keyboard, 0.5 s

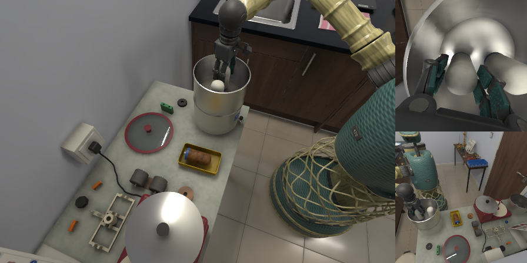R 108 563 638, 0 100 0, -60 0 -80, 58. Camera 805, 0 85 53, 100 0 0

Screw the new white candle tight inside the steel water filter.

> e52 x14
